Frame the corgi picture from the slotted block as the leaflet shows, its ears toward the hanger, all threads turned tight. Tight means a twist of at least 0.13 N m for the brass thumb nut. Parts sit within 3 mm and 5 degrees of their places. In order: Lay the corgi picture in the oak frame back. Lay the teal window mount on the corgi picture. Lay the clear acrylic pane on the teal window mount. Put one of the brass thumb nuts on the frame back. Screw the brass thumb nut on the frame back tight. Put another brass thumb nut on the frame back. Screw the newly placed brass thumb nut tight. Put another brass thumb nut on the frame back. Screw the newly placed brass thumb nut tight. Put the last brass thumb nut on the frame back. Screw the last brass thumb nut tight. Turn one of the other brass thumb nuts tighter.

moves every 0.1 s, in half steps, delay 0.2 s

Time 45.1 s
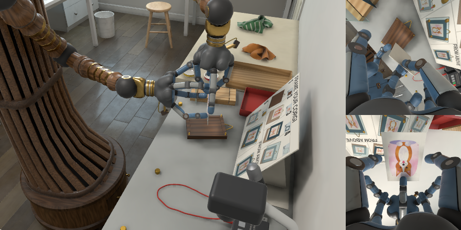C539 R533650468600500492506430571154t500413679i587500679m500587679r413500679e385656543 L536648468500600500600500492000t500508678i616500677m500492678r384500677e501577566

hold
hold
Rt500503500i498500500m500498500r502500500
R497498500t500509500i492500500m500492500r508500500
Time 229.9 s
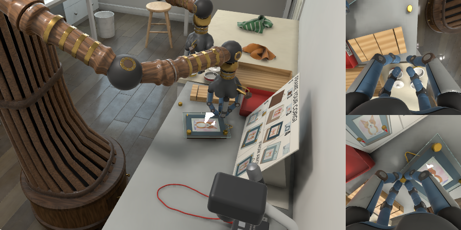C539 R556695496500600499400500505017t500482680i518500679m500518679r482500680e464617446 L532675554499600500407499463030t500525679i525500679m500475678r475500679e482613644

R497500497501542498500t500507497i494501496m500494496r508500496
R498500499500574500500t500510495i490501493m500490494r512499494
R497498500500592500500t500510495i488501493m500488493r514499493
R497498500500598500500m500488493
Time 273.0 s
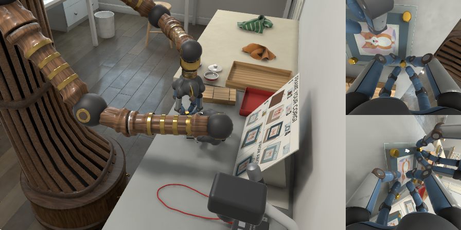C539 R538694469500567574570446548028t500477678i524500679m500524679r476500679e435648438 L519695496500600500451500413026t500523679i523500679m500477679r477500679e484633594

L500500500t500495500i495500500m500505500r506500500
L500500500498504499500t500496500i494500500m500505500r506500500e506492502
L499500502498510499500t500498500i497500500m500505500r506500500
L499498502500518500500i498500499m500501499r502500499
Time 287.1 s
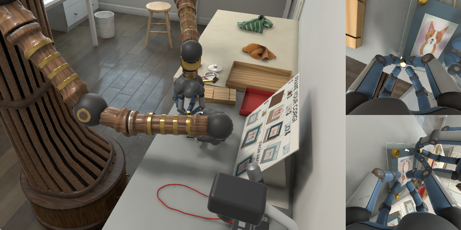C539 R538694469500567575570446548027t500477678i524500679m500524679r476500679e435648438 L520696497500600500589500454026t500523679i522499678m500477679r477500678e503590594

hold
hold
L500498500500500500500
hold
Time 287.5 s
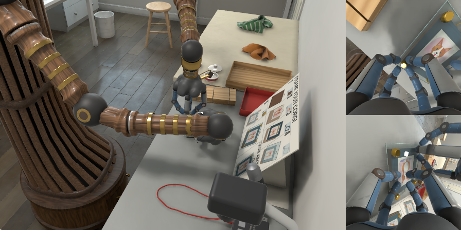C539 R538694469500567575570446548027t500477678i524500679m500524679r476500679e435648438 L520696497500600500599500483026t500523679i522500678m500477679r477500678e502592595

Lt500496500i497500500m500504500r503500500
L498500499500502500500t500495500i496500500m500505500r504500500
L498500499500504500500t500495500i496500500m500505500r504500500
Rr482488507 L499500502500504500500t500495500i496500500m500505500r504500500
L499500502500506500500t500497500i496500500m500505500r504500500
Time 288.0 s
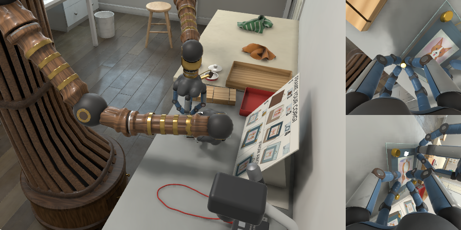C539 R538694469500567575570446548027t500477678i524500679m500524679r476500679e435648438 L520696497500600500598500483019t500519679i520500679m500480679r480500679e502592595

Rt500490504 L499500502500514500500t500500499i495500500m500501499r505500500e501494496
L499500502500526500500t500497498i498500499m500503498r502500499
L500500500500538500500t500491495i491500494m500511494r510500494
Rr481488505 L499502502500546500500t500486493i483501489m500519490r517500489
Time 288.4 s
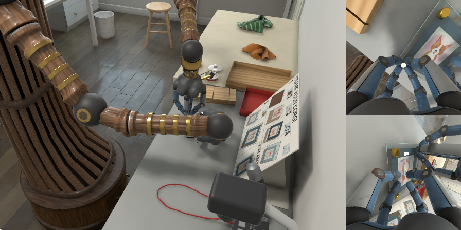C539 R538693469501567574570446548028t500477678i524500679m500524679r477500680e435648438 L520696497500600500597500474016t500518679i517500680m500483679r482500680e502591594

Rt500491504 L499500502500550500500t500484492i480501487m501522487r521499487e502492491
L499498502500552500500i481502488r520498488
L498498499500552500500i482504489m504521488r520496488
L497498500500552500500i482506489r520494488
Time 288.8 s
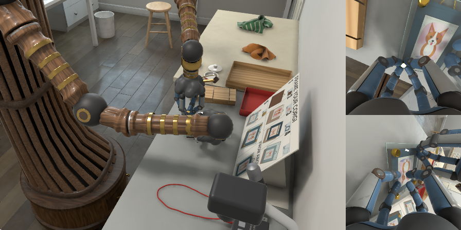C539 R538694469500567574570446548028t500477678i524500679m500524679r477500679e435648438 L520696497500600500582500442012t500516679i515497677m497484678r484503678e503589594

L499498502500552500500i482507489m506521487r519493488e501494496
L499498502500552500500t500485491i482508489m507521487r519492488
L499498502500552500500
Rr481488505 L499498502500546500500i481511489m509520488r518490489
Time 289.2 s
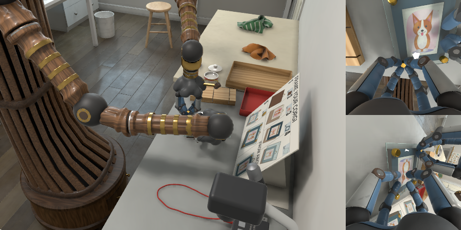C539 R538694469500567575570446548028t500477678i524500679m500524679r477500679e435648438 L520696497500600500549500413011t500516679i515495677m496485678r485504677e503588593

L499498502500526500500i481513489m511520488e501494496
Li481515488m513520488r517488489
hold
Li480516488m513518489r516492490
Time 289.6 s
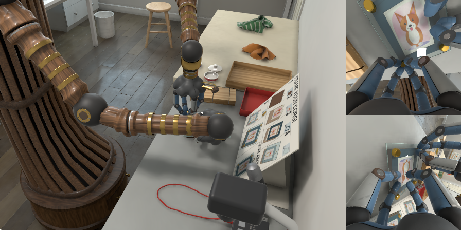C539 R538694469500567575570446548027t500477678i524500679m500524679r476500679e435648438 L520696497500600500530500405010t500516679i516494678m495486678r486501677e503587593

Lt500490494i486508492m504512493r511496494
Lt500497499i497503499m502503499r503499499
Lt500501500i501500500m500499500r499501500
Rr481487505 Lt500501500m501499500r499500500
Lt500502499i502501499m501498499r499500499
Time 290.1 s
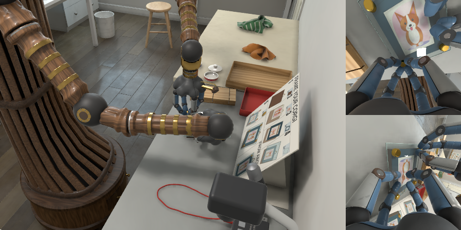C539 R538694469500567574569446548027t500477678i524500679m500524679r476500679e435648438 L520696497500600500530500405012t500517680i516494678m494485678r485501678e503587593

Lt500502499i503501499m501498499r498499499
Lt500505500i506502501m503494500r495499500
Lt500504500i505504501m504494501r493499501
Lt500502500i502504501m504495501r495499501
Rr481488506 Li500503501r498500501
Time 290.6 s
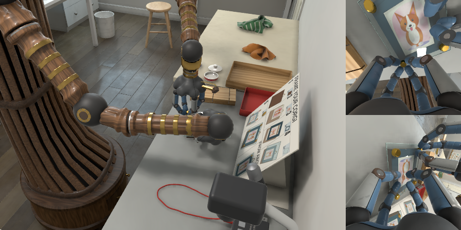C539 R538694469500567574570446548027t500477678i524500679m500524679r476500678e435648438 L520696497500600500530500405022t500522679i521495678m496481678r480501677e503587593

hold
Li500501500
Li500501500
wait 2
Rt500490505 L500490500500478500500
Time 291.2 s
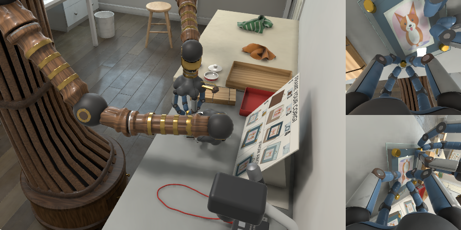C539 R538694469500567574570446548027t500477678i524500679m500524679r476500678e435648438 L520696497500600500530500405026t500523679i522499679m499477679r477500679e503587593

L500480500500452500500t500503500i503500500m501497500r497500500
L499470502500428500500e502494501
L499466502500412500500e502490504
Rt500490504r481487507 L504466501500404500500m500499500e501496506
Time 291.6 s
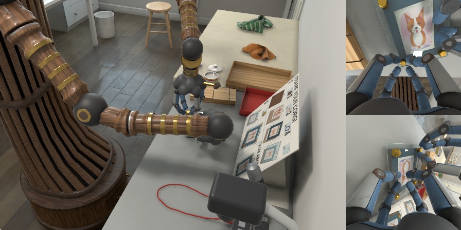C539 R538694469500567574570446548027t500477679i524500679m500524679r476500679e435648438 L520693497500600500552500415029t500525679i524500679m500476679r476500679e503586594

L509474502500402500500e500500503
L516486500500402500500e498508499
Rr481488506 L521494499500400500500e498512493
L524498499499398502500e498514493
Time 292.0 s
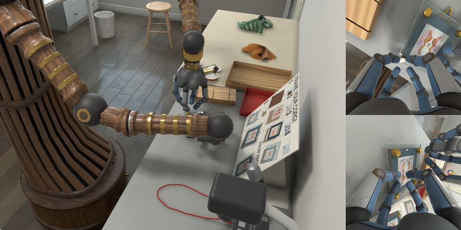C539 R538693469500567574570446548028t500477679i524500679m500524679r476499679e435648438 L522686497501600500598499480032t500526679i525500679m500474679r474500679e503585596

L524498499499398502500e498514493
L524500499500398500500e498514490
L524500499500398500500e496518492
Rt500491503r481489506 L524498499500398500500e496516492
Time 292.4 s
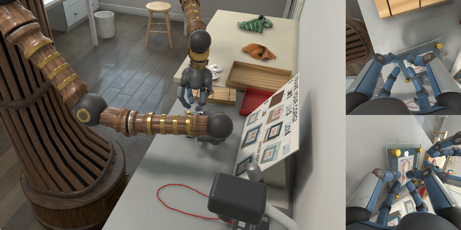C539 R538693469501567574570446548028t500477679i524500679m500524679r476499679e435648438 L528686497500600500584500554032t500526679i525500679m500474679r474500679e503587595

R493516505 L526498500500398500500e498512490
L523500500500398500500e498514490
Rr481489505 L523500500500398500500e497516487
L524498499500398500500e496514489
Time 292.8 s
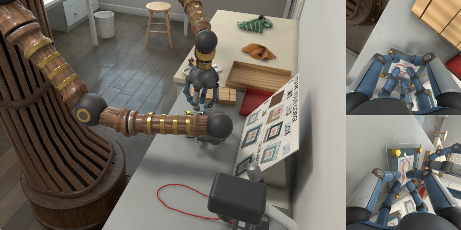C539 R538693469501567574570446548028t500476679i524500679m500524679r476499679e435648438 L532686497500600500531500595032t500526679i525500679m500474679r474500679e503589594

L526498500500398497500e496514489
L526498500500398497500e496514489
R495518503r481490506 L523498500500398500500e497512485
L524500499500398500500e496510486
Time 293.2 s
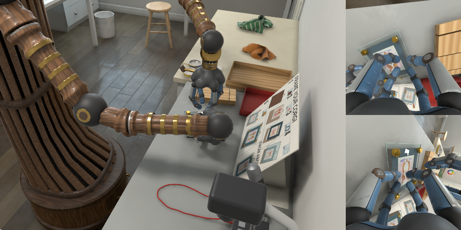C539 R538693469501567574570446548028t500476678i524500679m500524679r476499679e435648438 L538686497501600500455500589032t500526679i525500679m500474679r474500679e502592593

L524498499498400499500e497514485
L526498500498400499500e497514485
L526500500500398500500e495512483
Rt500492503 L524500499500398500500e494512485
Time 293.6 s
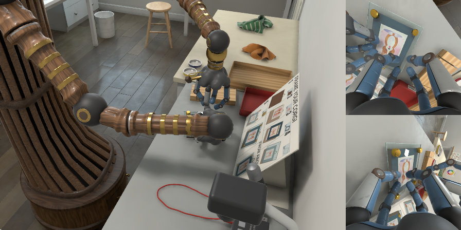C539 R538693469500567574570446548028t500477678i524500679m500524679r476500679e435648438 L543685497500600500406500533032t500526679i525500679m500474679r474500679e501594590

L524500499498398499500e497512482
L524498499498398499500e495510483
L523498500500400500500e495510481
Rt500492504r481490506 L523498500501406498500e495508481
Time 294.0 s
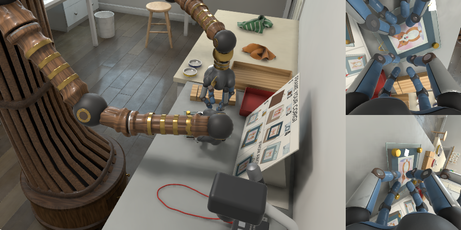C539 R538694469500567574570446548028t500477678i524500679m500524679r476500679e435648438 L550685496500600500414500449032t500526679i525500679m500474679r474500679e500597587

L520500501501414498500e495510481
L516498500498426499500e498506483
Rr481490506 L513500500498438499500
L513504500500452497500
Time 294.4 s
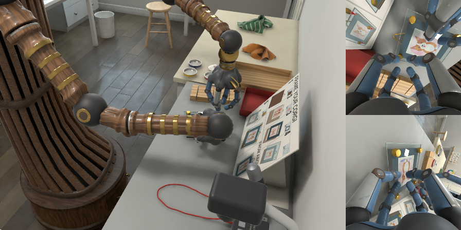C539 R538694469500567574570446548028t500477678i524500679m500524679r476500679e435648438 L554685496500600500458500409032t500526679i525500679m500474679r474500679e500598584

L508510499500466500500
L504506501500482500500
L500502503
hold
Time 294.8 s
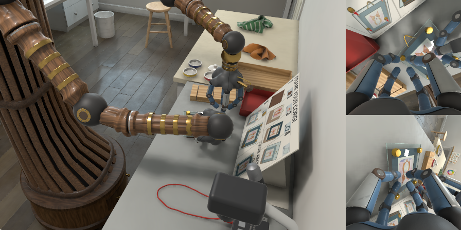C539 R538694469500567574570446548028t500477678i524500679m500524679r476500679e435648438 L556687496500600500490500400032t500526679i525500679m500474679r474500679e499600582

hold
L499506502500526500500t500497500i497500500m500502500r502500500
L499514502500550500500t500498499i497500499m500502499r502500499e500498490
L499518502500560500500t500494497i491500496m500509496r509500496e499498489
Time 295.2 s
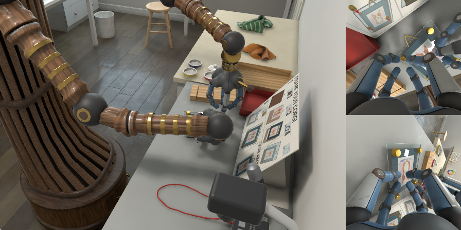C539 R538694469500567574570446548028t500477678i524500679m500524679r476500679e435648438 L556687496500600500483500402031t500525679i525500679m500475679r474500679e499600582

L500516500500560500500t500499500i498500500m500501500r501500500e497502487
L500522500500544500500t500496498i493500497m500505498r506500498e494506488
L499528502500526500500t500492496i489500494m500510495r510500495
L499524502500512500500t500501500i501500500m500499500r499500500
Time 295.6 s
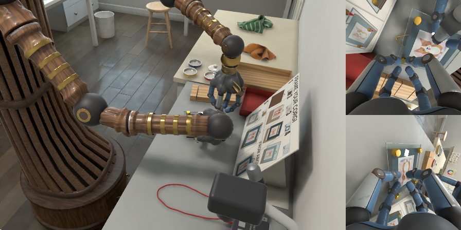C539 R538694469500567574570446548028t500477678i524500679m500524679r476500679e435648438 L556692496500600500445500417023t500521678i519500677m500479677r479500677e499600581

L499518502t500500501i499500500m500501500r501500500
L499512502t500502504i509500506m500496505r496500505
L497510503500502500500i510501506
Lt500497501m500501502r501500502
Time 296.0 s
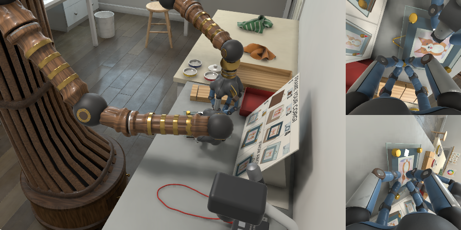C539 R538694469500567574570446548028t500477678i524500679m500524679r476500679e435648438 L557695496500600500440500420018t500519678i512499673m500482677r482500677e498602580

L497510503500504500500t500495500m500505500r505500500
L499510502500512500500t500495500m500505500r505500500
L497510503502526501500t500500499m500503500r501500500
L497510503502554501500t500495497i500501501m500507496r507500496
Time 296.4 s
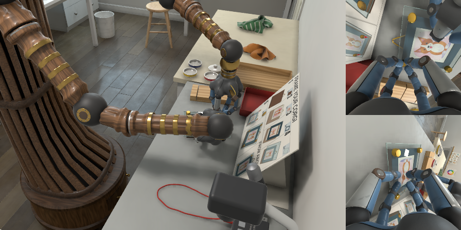C539 R538694469500567574570446548028t500477678i524500679m500524679r476500679e435648438 L557694496501600500436500423014t500517680i514499674m500483680r483500680e498602581

L499504502500580500500t500489494i488500494m500515491r514500491e502494491
L500500500500592500500t500486492i483500490m500520487r518499488
L500500500500596500500i486500492r517499490
Rr481490507 L500498500500596500500e502494488
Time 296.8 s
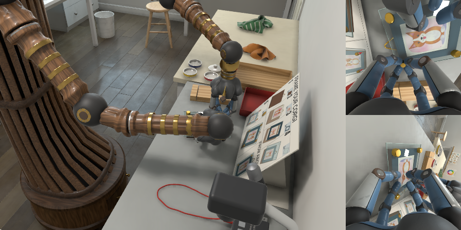C539 R538694469500567574570446548028t500477678i524500679m500524679r476500679e435648438 L556696496500600500406500467012t500516679i517500677m500484679r485501678e499601580

L499498502500594500500i487500493m500519489
L499498502500594500500e503490490
L498498499500596500500
R493518505 L498498499500596500500
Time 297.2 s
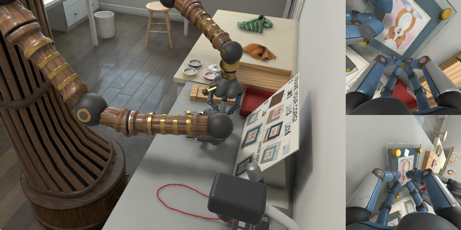C539 R538693469500567574570446548028t500477679i524500679m500524679r477500679e435648438 L556696496500600500404500529012t500515678i517500677m500484679r485500678e499600580

Rt500492503r480490506 L497498500500594500500e500496490
L497498500500594500500
L497498500500596500500
L497498500502596501500i488500493m501520488e499494489
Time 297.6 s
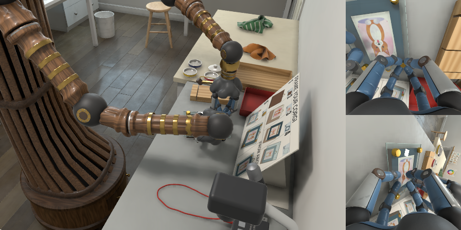C539 R538694469501567574570446548028t500477678i524500679m500524679r477500679e435648438 L557696496501600500455500589012t500515678i517500677m500484679r485500678e499598580

L497498500503596500500
L497498500500594500500
L497498500500594500500e499494494
L497498500500596500500
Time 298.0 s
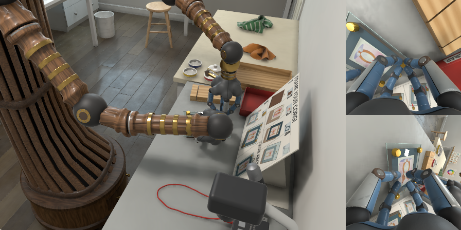C539 R538694469501567574570446548028t500477678i524500679m500524679r477500679e435649438 L557696496500600500526500597012t500515678i517500677m500484679r485500678e500597580

L496498502502596501500
L497498503502594501500e499498489
Rr480490505 L497498503500590500500
L497498503500574500500
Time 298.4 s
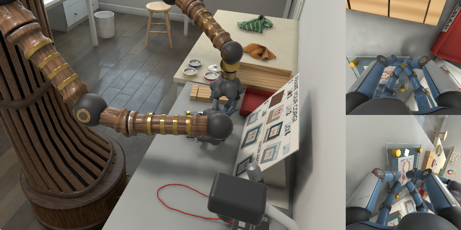C539 R538694469501567574570446548028t500477678i524500679m500524679r477500679e435649438 L557696496500600500578500562012t500515678i517500677m500484679r485500678e500596579

L497498503500558500500
Rr480490506 L497498503500552500500e499496494
L497498503500552500500
Rt500491504 L497498503500552500500i488502494m503520488r516497491
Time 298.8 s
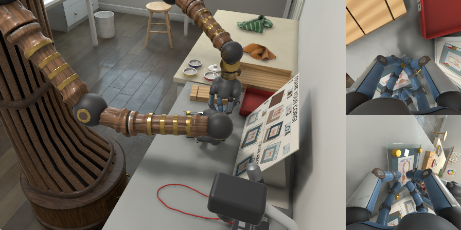C539 R538694469500567574570446548027t500477678i524500679m500524679r476500678e435648438 L557696496500600500600500509012t500516678i517499677m499484679r485501678e500595579

L497498503500552500500
L497498503500552500500
Rr480489507 L497498503500552500500i488503493m505520488r516495491e502496488
L499498504500552500500
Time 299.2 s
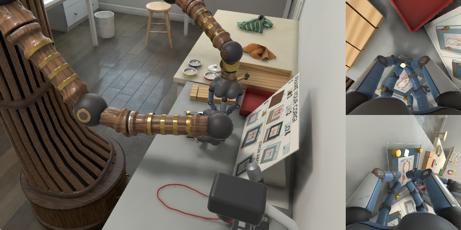C539 R538694469500567574570446548027t500477678i524500679m500524679r476500678e435648438 L556696496500600500595499470012t500515678i517499677m498484678r485502678e500595580

L499498504501554498500
Rt500491505 L499498504500554500500i487504493m506519488r515494491
L500498503502546501500
L499498504502526501500i487507492m508520487r515493491
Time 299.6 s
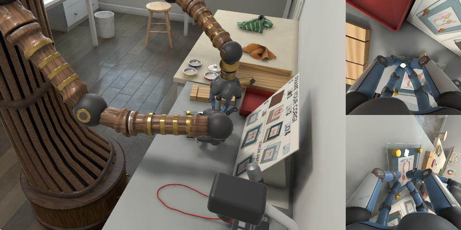C539 R538694469500567574570446548027t500477678i524500679m500524679r476500679e435648438 L556696496501600500576499435011t500515678i517498677m497484678r486503678e500595579

hold
Rt500490504 Lt499487493i487509492m509519488r514492492
hold
L502498504t499492495i491504495m504512493r509496495
Rr480488506 Lt500498499i498501499m501503499r502499499
Rt500490503 Lt500501500i501500500m500499500r499500500
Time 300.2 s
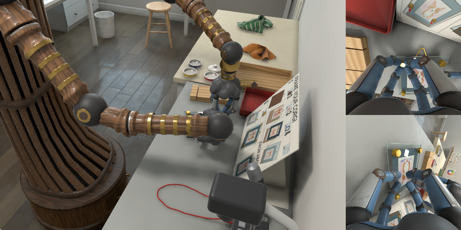C539 R538694469500567574570446548027t500478679i524500679m500524679r476500679e435648438 L556696496500600500568500426012t500516678i518497677m497485678r486503678e500595579

Lt500501500i502500500m501499500r499500500
Rt500490503 Lt500502499m501498499r499499499
Lt500502499i503500500m501498499r498499499
Lt500503499m501497499r497499499
Rt500491504 Lt500502500i501500500
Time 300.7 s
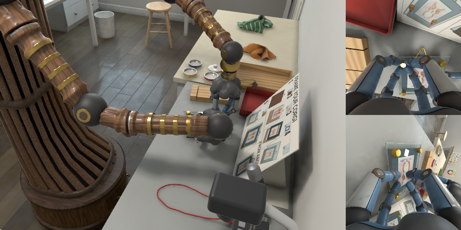C539 R538694469501567574570446548028t500477678i524500679m500524679r476500679e435648438 L556696496500600500568500426017t500518678i520497677m496482678r483504678e500595579

Li498500500
Lt500501500i498501500
Rr480489506 Lt500502501i500502501m501498501r498498501
Li502502501m502498501r497498501
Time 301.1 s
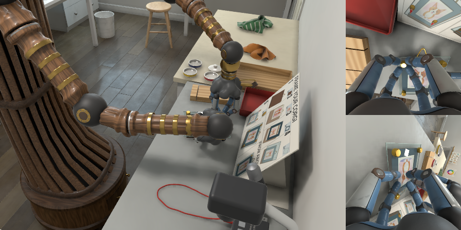C539 R538694469501567574570446548028t500476678i524500679m500524679r476500679e435648438 L557696496500600500568500426021t500521678i520497677m497480677r481503677e500595579

Li502502501m502498501
L499500502498488499500r498499501
L497500500498454499500i501501501e500498497
Rt500492504 L497498500500422500500
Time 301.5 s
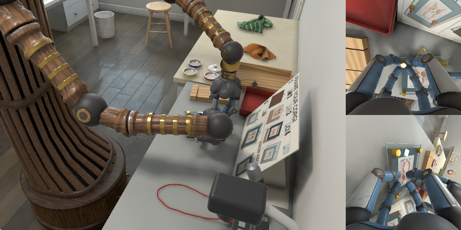C539 R538694469501567574570446548028t500477678i524500679m500524679r476500679e435648438 L556696496500600500570500429025t500522679i522499678m499478678r478501678e500595579

L499498502500410500500
L496500502500408500500e498508493
Rr480489506 L497500503500408500500
L497500500500412500500e496504492
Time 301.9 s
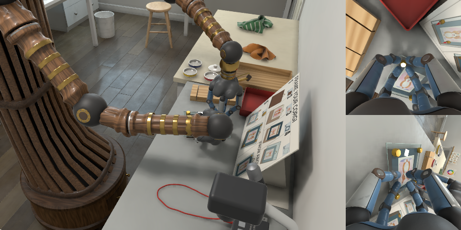C539 R538694469500567574570446548028t500477678i524500679m500524679r476500679e435648438 L556696496501600500599499484025t500522679i522500679m499478678r477500679e500595580

L497500500500442500500
hold
hold
L497500500499500502500
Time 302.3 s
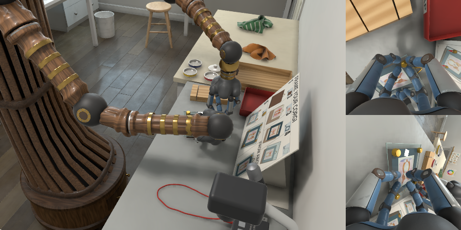C539 R538694469500567574570446548028t500477678i524500679m500524679r476500679e435648438 L556696496501600500596499527025t500522679i523501679m499478678r477500679e500595580

Li499499499
Lt500498500i497499499m501501500r502500500
L502500501500502500500t500495500i495500500m501504501r505500500
Lt500495500
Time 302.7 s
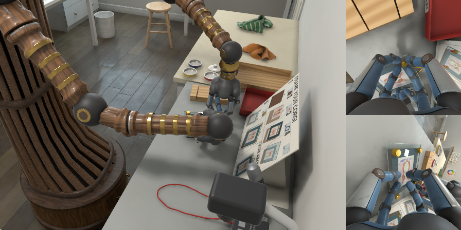C539 R538694469500567574570446548028t500477678i524500679m500524679r476500679e435648438 L556696496500600500596500527025t500522679i522500679m500478678r478500679e500595580

L499500502500504500500t500495500i495500500m500505500r505500500
Lt500500499i495500500m500506500r505500500
L497502500500512500500i495500500m500506500r501500500
L497502500500522500500t500501499i499500499m500506499
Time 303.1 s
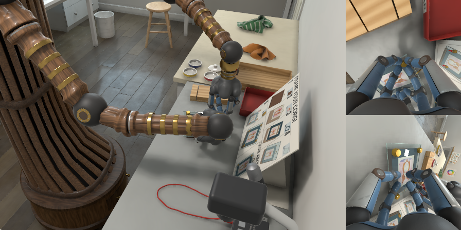C539 R538694469500567574570446548028t500477678i524500679m500524679r476500679e435648438 L556696496500600500597500525016t500519680i517500679m500483679r482500680e500595580

L499502502500534500500t500493498i493500496m500506496r508499496
L500502500500546500500t500487495i485500491m501513492r517499491
L500502500500552500500t500483491i478500486m501520487r523499486e499498489
Rt500492504 L497502500500552500500i478502487
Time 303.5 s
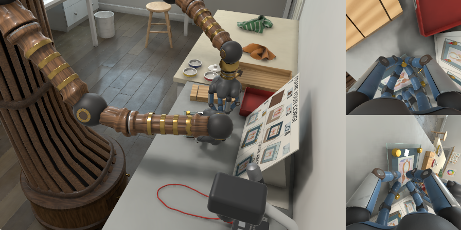C539 R538694469500567574569446548028t500477678i524500679m500524679r476500679e435648438 L556696496500600500600500506013t500519679i516499679m499486679r483501679e500596580

L497500500500552500500i479504487m503520487r521499487
L497500500500552500500i480506487
L497500500500552500500i480508488m505520488r521496488
L497500500500552500500e499498492
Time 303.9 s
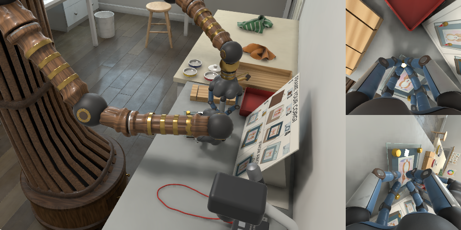C539 R538694469500567574570446548027t500477679i524500679m500524679r476500679e435648438 L556696496500600500593500463011t500517679i514495678m497486678r484504678e500595579

L497500500500552500500i480511488m508519488r520492488
L499500502500550500500
L499500502500532500500i479514487m510519488r519491489
L499500502500512500500i479517487m511518488r517490489
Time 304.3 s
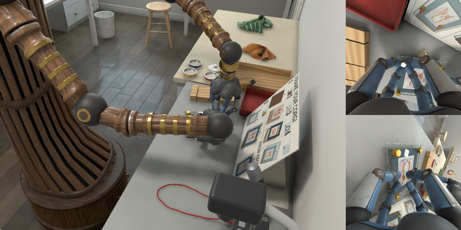C539 R538694469500567574570446548027t500477679i524500679m500524679r476500679e435648438 L556696496501600500572499431010t500517679i515493678m495487678r486504678e500594580

hold
Li479518487m512518489r517489490
Rt500491504 Lt500488493i482512489m506515491r514495492
Lt500495498i493504497m504506497r505497497
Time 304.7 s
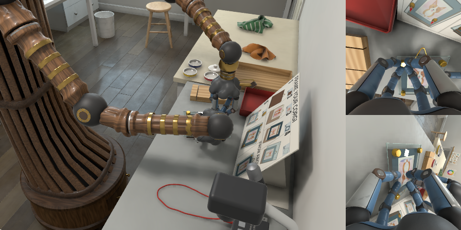C539 R538694469500567574569446548027t500477679i524500679m500524679r476500679e435648438 L556696496501600500568499427011t500517679i515493678m496487678r487504678e500595580

Lt500501500i501500500m500499500r500501500
Lt500501500r499500500
Lt500502500i502501500m501499500r498500500
Lt500502500i502501500m501498500
Lt500505500i506502500m501494500r494499500
Rt500491503 Lt500506500i507505500m503492500r494497500
Rr480488506 Li506507500m503494500
